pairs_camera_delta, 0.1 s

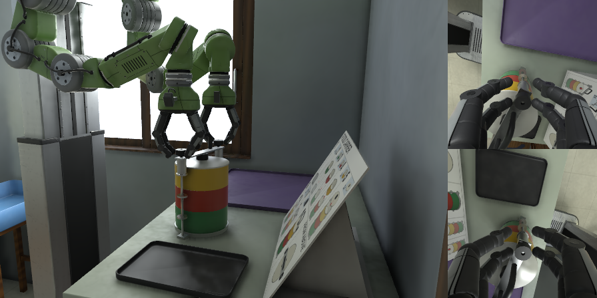R -103 4 807, -1 98 19, -99 -3 12, 29, tips 19 -23 147, 18 22 146, -18 23 147, -18 -23 147. L -14 -29 979, -1 98 19, 99 3 -12, 30, tips 18 23 147, 18 -23 147, -18 -23 147, -18 23 147. Base. Camera 384, 1 -98 -19

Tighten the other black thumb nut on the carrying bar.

R: position x=+9 y=-1 z=+1 rotation rx=+0.6 ry=-29.5 rz=-5.8 grip=-13 thumb thumb_x=+0 thumb_y=+5 thumb_z=+0 index index_x=+0 index_y=-5 index_z=+0 middle middle_x=+0 middle_y=-5 middle_z=+0 ring ring_x=+0 ring_y=+6 ring_z=+0 | L: position x=-9 y=+0 z=-1 rotation rx=+0.3 ry=-29.5 rz=-5.6 grip=-14 thumb thumb_x=+0 thumb_y=-5 thumb_z=+0 index index_x=+0 index_y=+6 index_z=+0 middle middle_x=+0 middle_y=+6 middle_z=+0 ring ring_x=+0 ring_y=-5 ring_z=+0 | base forward=+0 left=+0 turn_left=+0.0
